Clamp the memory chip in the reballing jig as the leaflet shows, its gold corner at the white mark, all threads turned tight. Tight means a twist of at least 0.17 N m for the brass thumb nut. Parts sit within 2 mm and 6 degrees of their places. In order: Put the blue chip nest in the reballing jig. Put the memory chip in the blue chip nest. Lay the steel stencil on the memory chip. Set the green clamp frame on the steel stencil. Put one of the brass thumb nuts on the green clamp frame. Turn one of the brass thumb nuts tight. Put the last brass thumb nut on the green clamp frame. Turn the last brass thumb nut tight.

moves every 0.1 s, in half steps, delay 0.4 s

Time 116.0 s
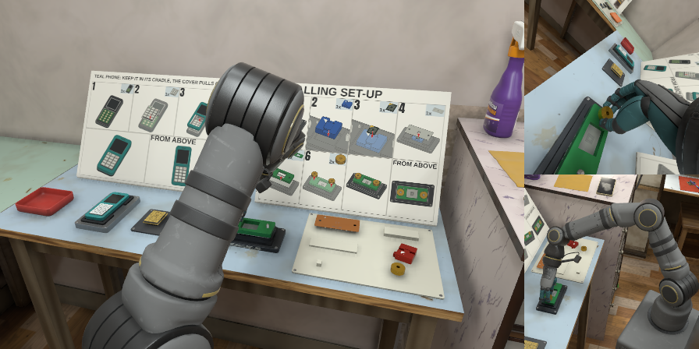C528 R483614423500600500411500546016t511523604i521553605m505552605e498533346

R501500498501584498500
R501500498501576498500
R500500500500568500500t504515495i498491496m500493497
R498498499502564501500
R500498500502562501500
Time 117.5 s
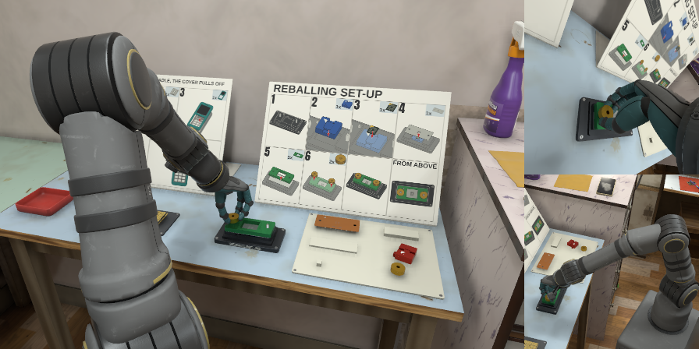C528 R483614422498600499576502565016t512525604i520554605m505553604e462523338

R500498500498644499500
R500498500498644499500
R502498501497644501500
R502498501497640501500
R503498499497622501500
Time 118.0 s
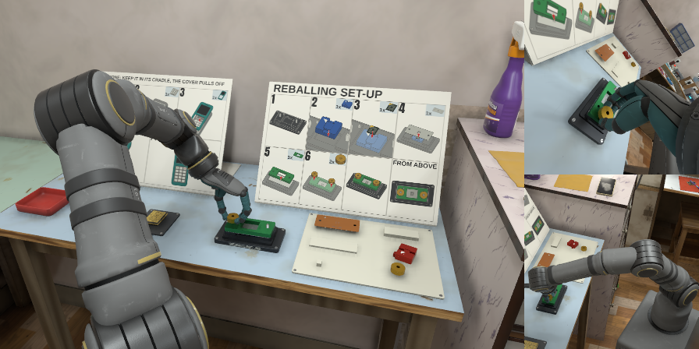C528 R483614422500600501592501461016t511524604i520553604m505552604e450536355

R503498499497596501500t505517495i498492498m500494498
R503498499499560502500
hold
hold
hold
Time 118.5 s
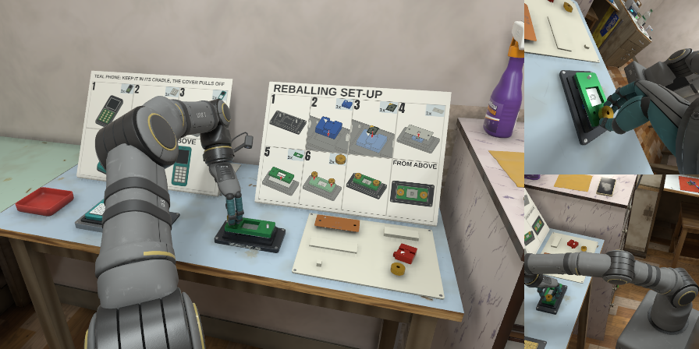C528 R483614422500600501522501402016t511524604i520553604m505552604e458552371

hold
R503498499498496499500t503512497i499494498m500496498
R503498499498488499500t501503500i500498500m500499500
R503498499500472500500t500499500i500501500m500501500
R503498499500452500500t500499500i500501500m500501500
R503500499500420500500t500498500i500502500m500502500
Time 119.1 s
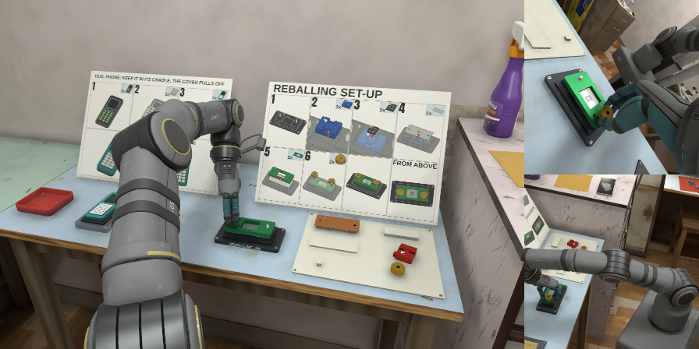C528 R483614422500600500503501400016t512524604i520554605m505552605e462555373

R503500499500390500500t500498500i500502500m500502500
R501498498500370500500t500498500i500503500m500503500
R501496498500360500500i500501500
R501496498501356498500
R501498498501356498500
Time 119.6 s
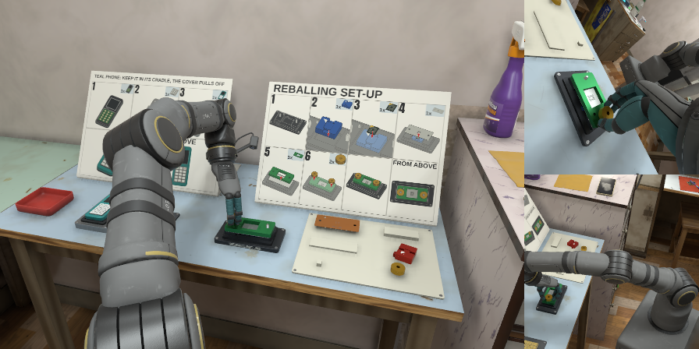C528 R483614422500600500525500403021t512522605i520556605m505555605e459553372

R500500500501356498500
R498500499500356500500
R498500499500356500500
R498500499500356500500t500501499
R498500499500356500500
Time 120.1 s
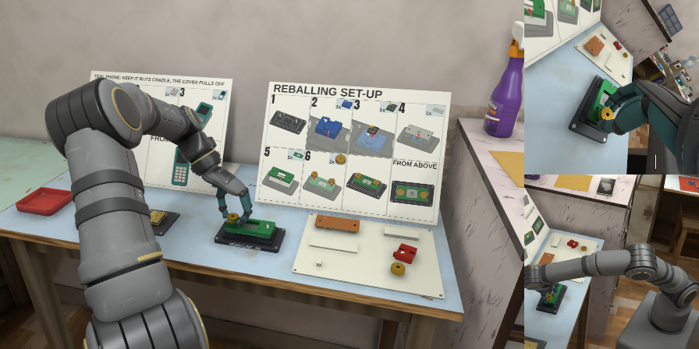C528 R484614422500600500593501463025t512520605i520558605m505557605e450538357

R499500497502360501500
R499500497502382501500
R501498498504408502500i500501500m500501500
R502496501502428501500t500500501
R504496502502438501500
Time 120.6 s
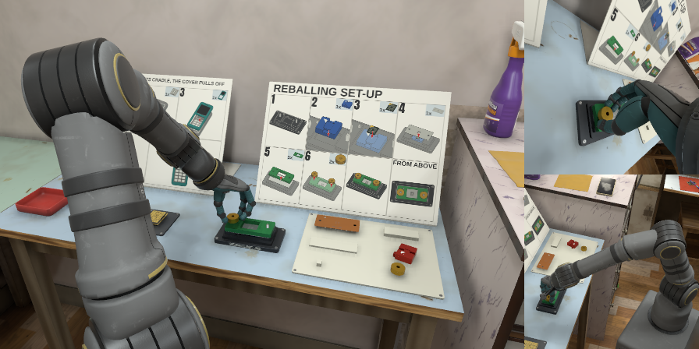C528 R483614423500600499581501558025t512520604i520558605m505557605e459524340

R504498500503440499500m501500500
R504498500503438499500
R504498502502436501500
R502496501500436500500m500501500
R501496503502432501500
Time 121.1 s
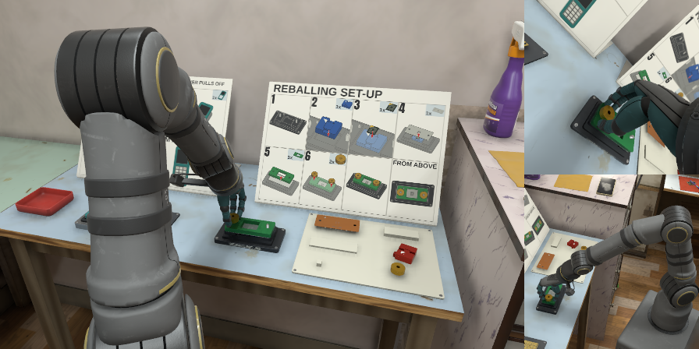C528 R483615422500600499527501596026t512520604i520558605m505558605e471521334

R499496502502414501500
R501496503501390503500
R501496503501370503500
R502498501501360503500
R503500499502356501500
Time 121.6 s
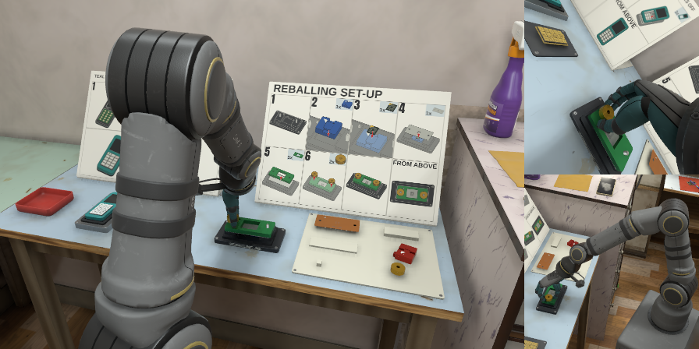C528 R483615422501600499489501599026t512520605i520558605m505559605e481522334

R504502497500356500500
R504502497500356500500
R504504497498356499500
R504504497498356499500t500501499
R504504497499356497500
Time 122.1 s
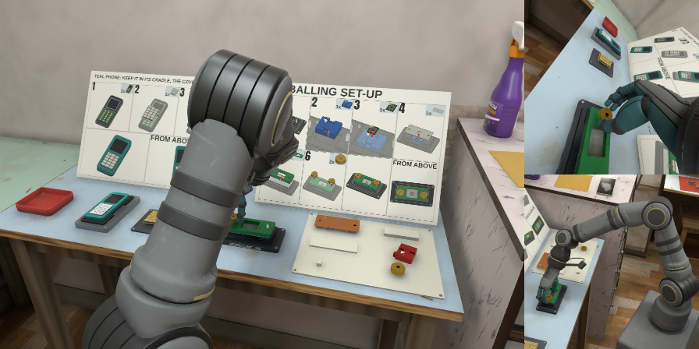C528 R483614423500600500416500554027t512519605i520558605m505559605e497530343

R504504497499358497500
R504504497499358497500
R501502498497374496500
R501502498497396496500
R501500498498430495500
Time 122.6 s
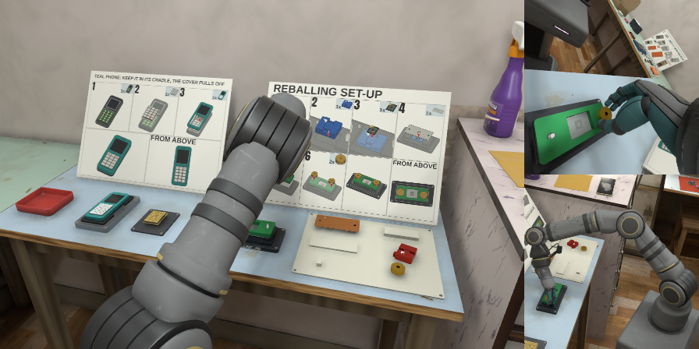C528 R483614422499600501406499467026t513520605i520558605m505559605e502547360

hold
hold
hold
hold
R500498500500504500500i500498500m500498500
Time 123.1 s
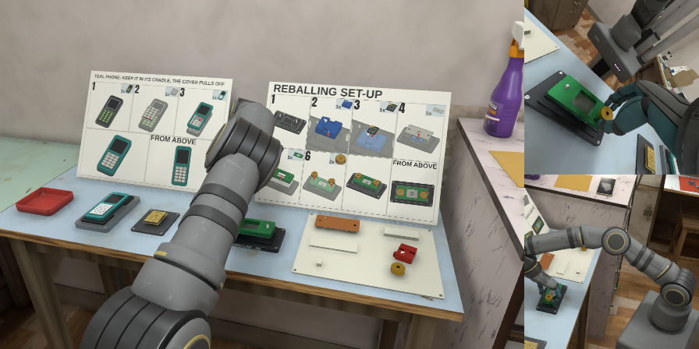C528 R483614422499600500469500405026t513520604i520558605m505559605e493556371

R500498500500510500500t500504500i500495500m500495500
R500498500500522500500i500495500
R503500499500538500500i500495500m500495500
R503500499500568500500t500498500m500495500
R501500498500596500500t501500500i500499500m500499500
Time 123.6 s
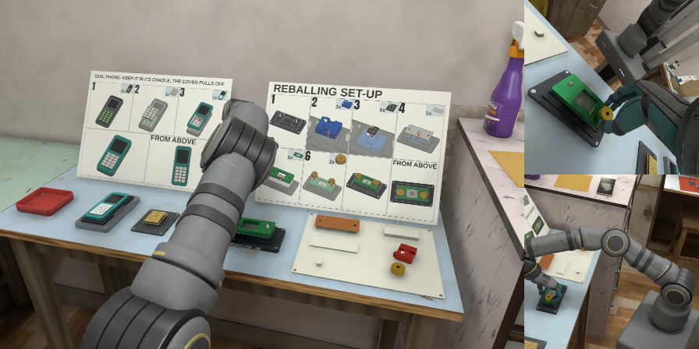C528 R483614422500600500475500403026t513520604i520558605m505559605e492556371

R500500500500620500500t501507499i499497499m500497499e545452449
R502498501502634501500t501513497i499494498m500495497
R502498501501642503500t501517495i499491497m500493496
R503496499501646503500m500494497
R501496498499648502500t503516495i499491497m499493497
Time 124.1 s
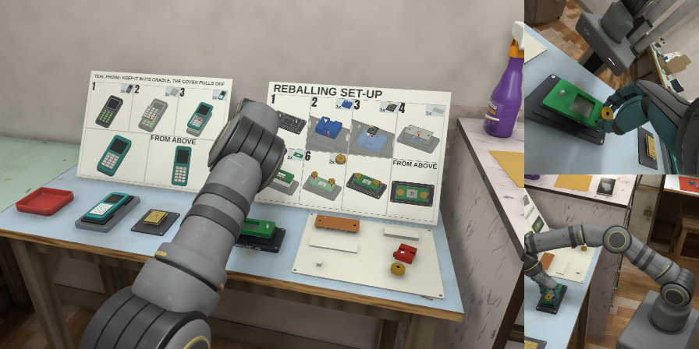C528 R483614422500600500445500416021t513521604i520554606m505554606e496554369

R501496498499648502500i498491497m499494498
R501498498499648502500t504516496
R501498498499646502500
R501498498500646500500
R503498499500642500500
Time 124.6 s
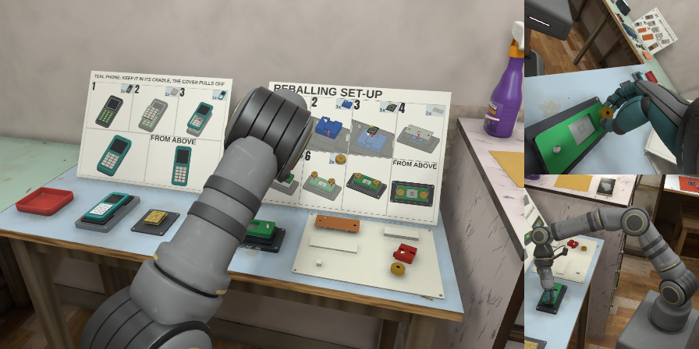C528 R483614423500600500400500497017t511523604i521552605m505552604e502540354

R502498496501624498500
R502498496501602498500
R502500496501586498500t505516495
R501500498502576501500
R500498500502570501500
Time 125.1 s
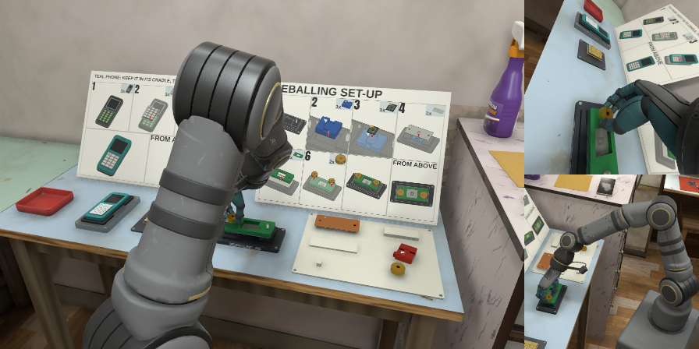C528 R483614423500600499436501577016t511523604i520552605m505552604e490525338

R498498499502564501500
R498498499501560498500
R498498499501558498500
R500498500501564498500
R500498500501586498500
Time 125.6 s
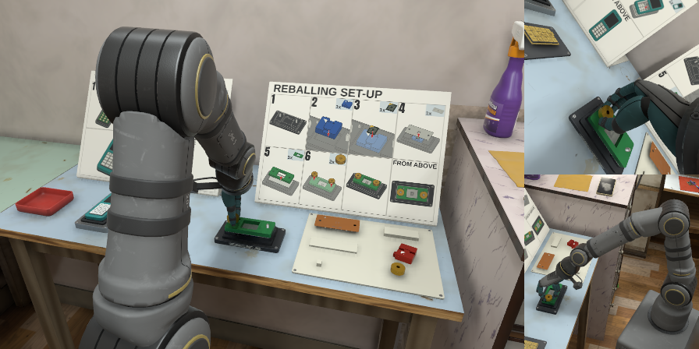C528 R483615422500600499500501600016t512524604i520554605m505552605e477521334

R502498501501612498500
R501498503499632497500
R501498503500640496500
R500498500500644496500
R500498500499646497500
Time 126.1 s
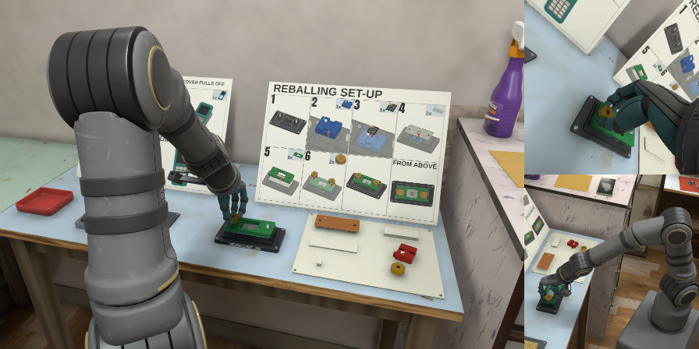C528 R483615422499600499542501591016t512525604i520554605m505553605e467521335

R500498500499646497500
R500498500498646499500
R500498500500646500500
R500500500500646500500
R502500501499644502500
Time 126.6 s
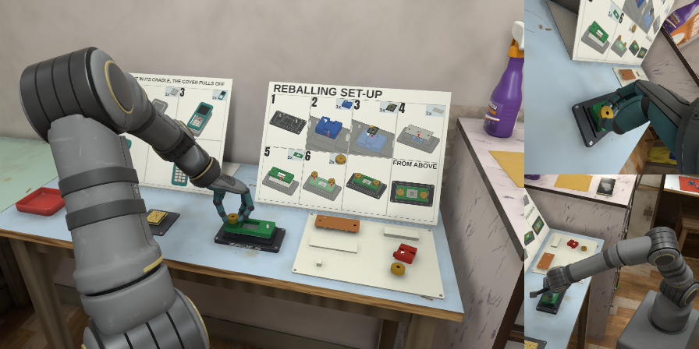C528 R483614422500600500599500513016t512523604i520553605m505552605e453530347

R502500501497640501500
R502498501497622501500
R502498501497598501500
R502498501499564502500
hold
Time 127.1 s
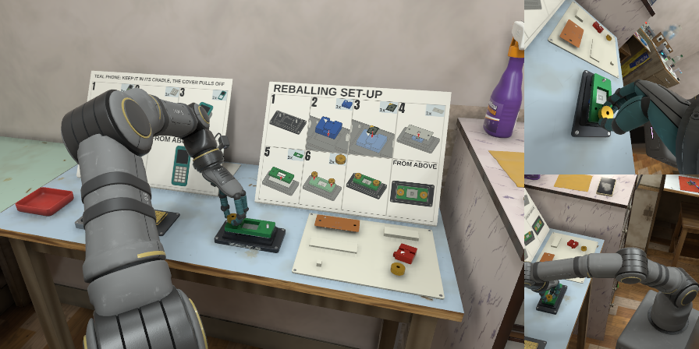C528 R483615422500600501563501422016t512523604i520553605m505552605e453546366

hold
R503498499
hold
Ri498490497m500495499
R503498499500498500500t502508498i499495498m500498499
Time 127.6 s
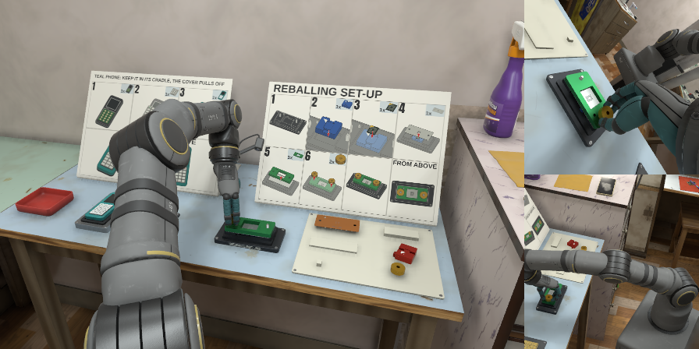C528 R483615422500600500504500400016t512524604i520553605m505552605e461555373

R503498499500494500500t500501500i501500500m500499500
R503498499500482500500t500499500i500501500m500501500
R503498499500464500500t500498500i500501500m500502500
R503500499500438500500t500498500i499502500m500502500
R503500499500406500500t500498500i500503500m500503500
R501500498500382500500e439448448
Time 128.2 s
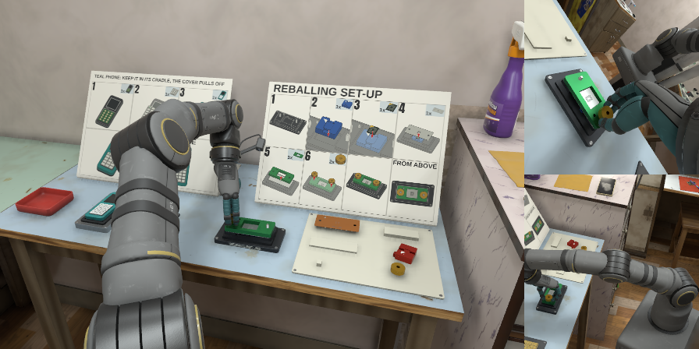C528 R483615422500600500504500400018t512523604i520554605m505553605e461555373

R500498500500366500500m500502499
R501496498501362498500i500502500m500502500
R503496499501360498500t501500500
R501498498501360498500m501502500
R500500500501358498500m501501500
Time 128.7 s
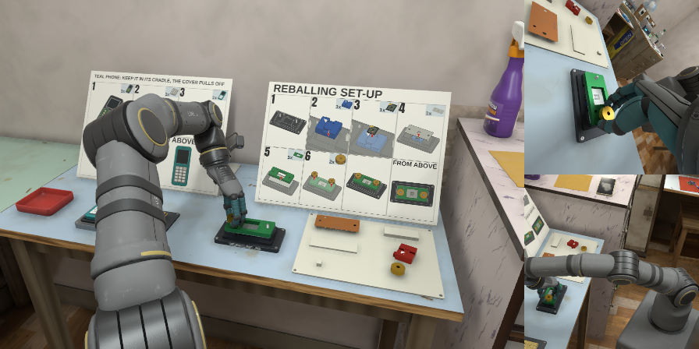C528 R483615422499600500556501417024t512520604i520557606m505556605e455550369

R498500499500358500500
R498500499500358500500
R498500499500360500500
R498500499500360500500
R498500499502374501500
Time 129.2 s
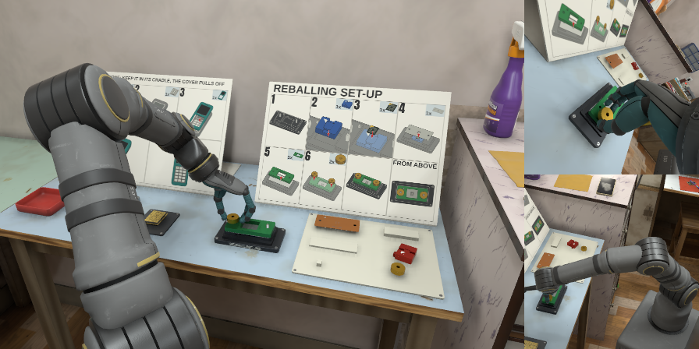C528 R484614423500600500600500499027t513519604i520559606m505559605e450534352

R501500498502396501500
R501498498502420501500
R503498499502434501500
R503498499502438501500
R504498500502440501500
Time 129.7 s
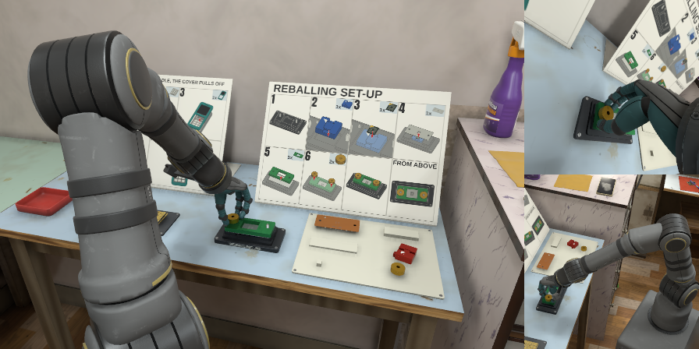C528 R483615422500600499559501581027t513520604i520559606m506559605e462523337

R504498502502440501500
R504496502502442501500
R501496503502442501500
R501496503502436501500
R499498502502412501500
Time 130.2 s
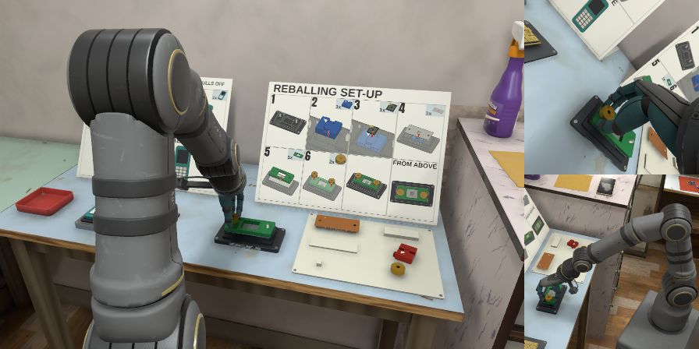C528 R483615422500600499516501599027t513520604i520559606m506559605e472521334

R499498502502388501500
R501496503502370501500
R502496501501362503500
R503498499501360503500
R504502497500358500500
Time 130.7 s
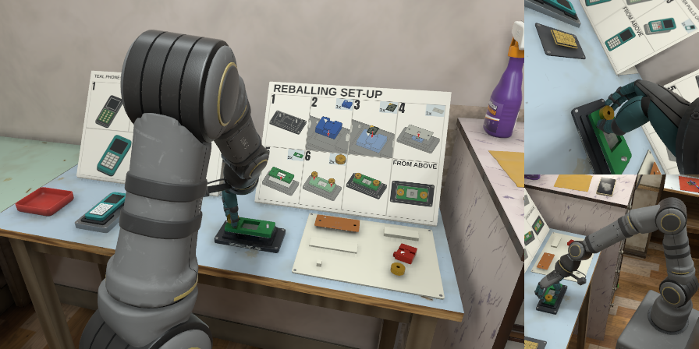C528 R483615422500600499469501595027t513520604i520559606m506559605e483522335

R504504497500358500500
R504504497498358499500
R505504498498360499500
R505504498499366497500t499502500
R504504497499382497500t500501500
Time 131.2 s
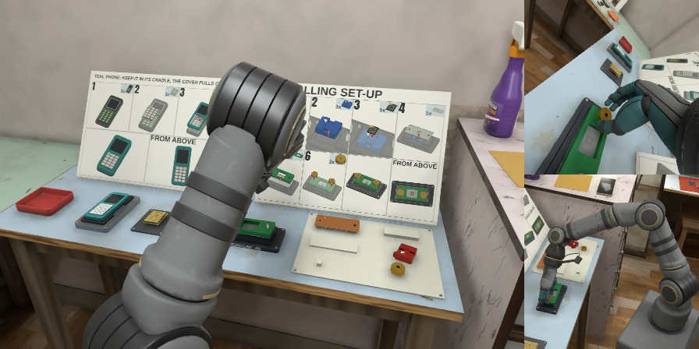C528 R483614423500600501405499530027t513519604i520559606m506559605e499533345

R502502496497406496500
R502502496497440496500
hold
hold
hold
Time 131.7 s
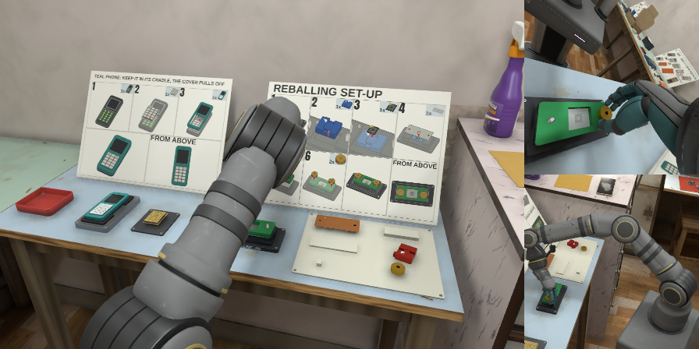C528 R483614423498600501414499448026t513520604i520559606m506559605e501549362

hold
R503500499500504500500t500503500i500496500m500497500
R503500499500510500500t500505500i500494500m500495500
R503500499500522500500i500494500
R500498500500538500500t500499500i500494500m500495500
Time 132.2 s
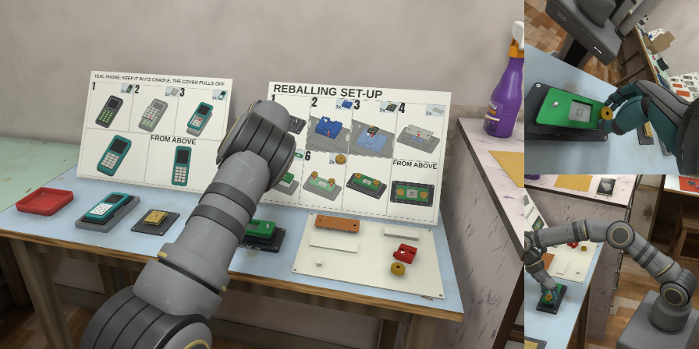C528 R483614422500600500431500428026t513520604i520559606m506559605e498553367

R500498500500568500500t501501500i500498500m499500500
R500498500500596500500t502512497i499495498m500496498
R502498501500618500500t503523492i498491496m499492496
R502498501500628500500t503528489i497487495m500488495
R500498500500632500500t502519494i498491497m500492497
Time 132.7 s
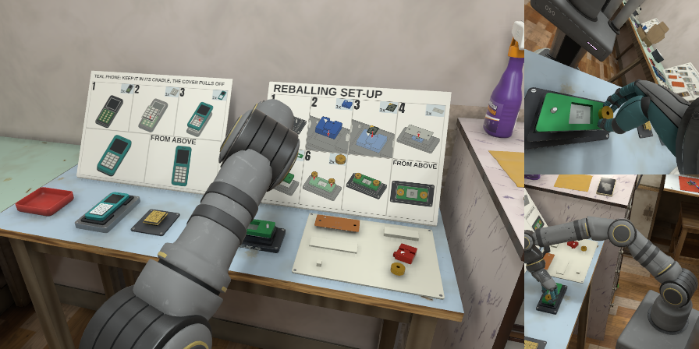C528 R483614422500600500424500435020t512522605i520554606m506554605e499552365

R500498500499634502500t502519494i498490497
R500498500502634501500t502522492i498489496m499491496
R502498501502634501500t502525490i498489496m499490496
R502498501500634500500t503526489m499489495
R502500501500632500500i498489496
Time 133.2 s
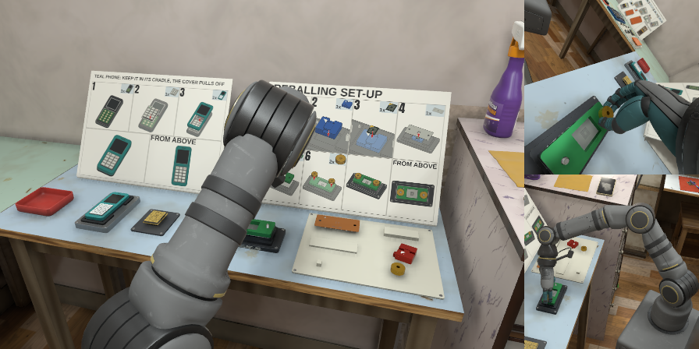C528 R483615422501600500400501506016t513524604i520553605m506553605e502539352

R504498500500618500500
R503500499501602498500
R504500500501588498500
R502500501501576498500t502521493i499489496m500490496
R502498501502568501500t501523491i499487495m500489495
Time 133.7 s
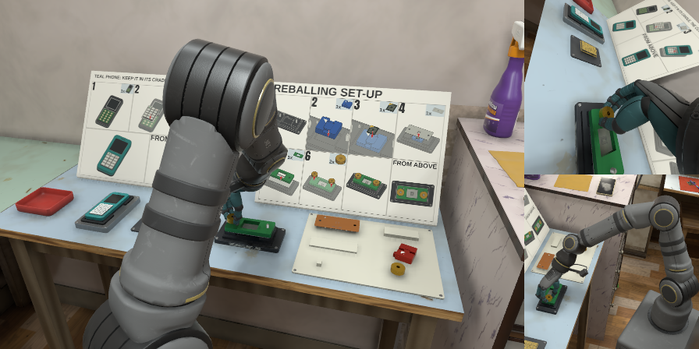C528 R483615422500600499446501584016t512524604i520552605m505553605e491525337

R502498501502562501500t501524491i498486495m500488495
R502498501502560501500i498487496m499488495
R502498501500562500500i497488496
R503500499500576500500
R504498500500594500500
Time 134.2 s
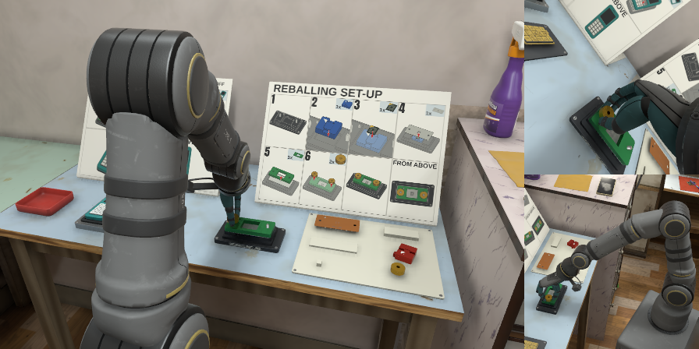C528 R483615422500600499510501600016t512525604i521552605m506554605e476521334

R504498500501610498500e425520535
R506498501499624497500
R504498500499632497500t504524490
R504498500499636497500t503517494i499492497m500492496
R504500497501636498500t504520493i499491497m500491496
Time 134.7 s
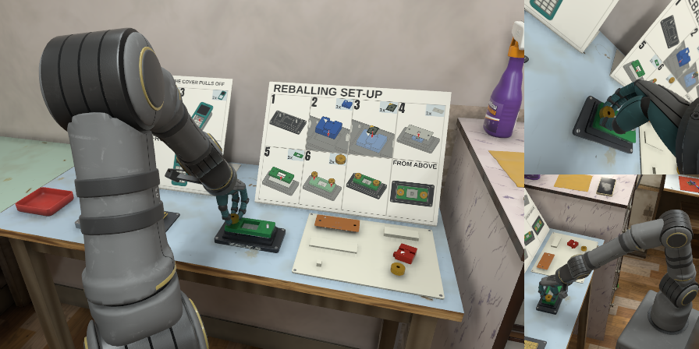C528 R483615422498600500557501582016t511525604i520553605m505554605e466522335

R504500497500636500500t505524491i498490496m500490495
R502500496500624500500t506527489i498490496m500489495
R501500498497606501500
R499500497497574501500
R499500497499542502500t509526490
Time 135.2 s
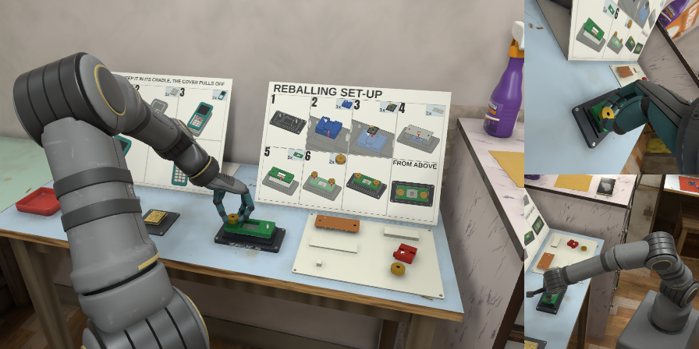C528 R483615423500600501600500506016t510523604i521551605m505553604e451530347

hold
hold
hold
R502500496498508504500t511525490i497489496m499487495
R502498496498532504500
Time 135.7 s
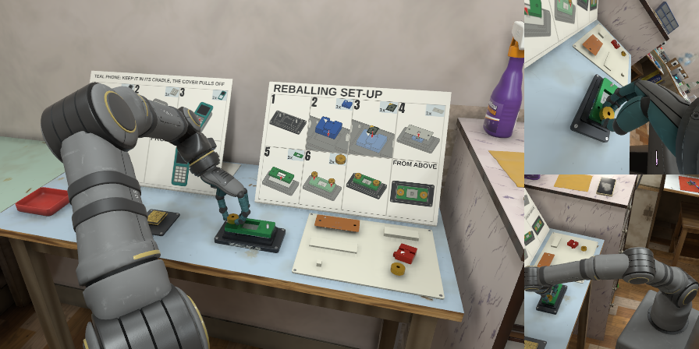C528 R483615423501600500586499450015t508525603i521551605m506554605e448541360

R502498496499558502500
R501500498499554502500t512525490
R501500498499536502500
hold
hold
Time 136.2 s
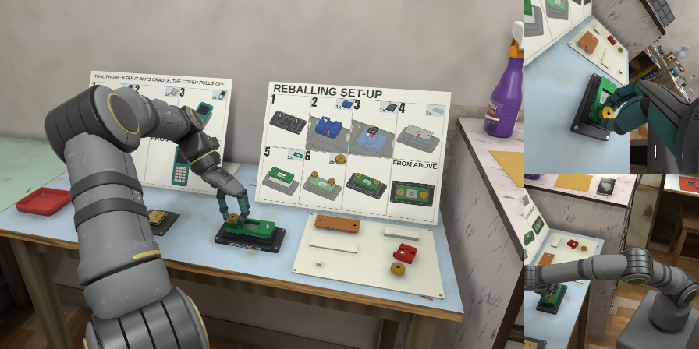C528 R483615423501600500584500445015t508525604i521551605m506554605e449542361

hold
Rt513525490m499487494
R500500496501518503500
R500500496501548503500
R502500496499560502500
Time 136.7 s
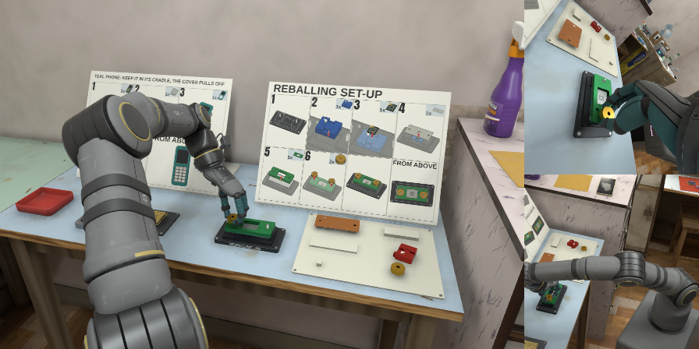C528 R484615423501600500568499427015t509525604i521551605m506554605e451547365

R501500498499546502500
hold
hold
Rt512526489i496488495
hold
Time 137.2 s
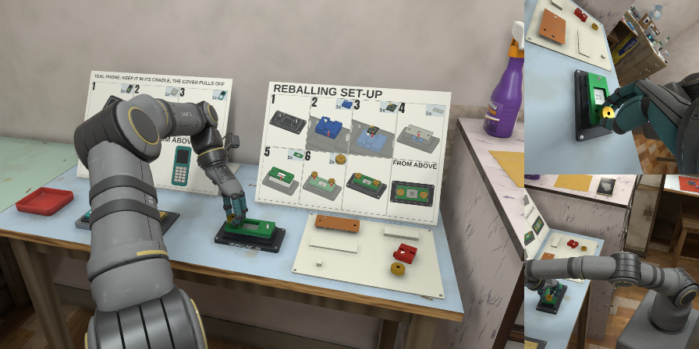C528 R483615423501600501554500416015t511524604i522551605m505554605e453549368

Rt510520493i497491497m499490496
Rt503507499i499497499m500496499
Rt500499500i501500500m500501500
Rt500499500i500501500
R499500497t501499500i500502500m500502500
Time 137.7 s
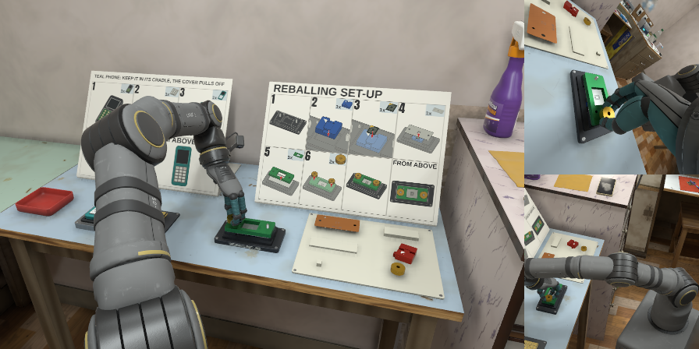C528 R484615423501600500546500411015t511524604i521551605m505554605e454551369

Rt501498500i500502500m500502500
Rt501495500i500507500m500506500
Rt502491500i499511500m500508500
Rt502494500m500506500
Ri498505500
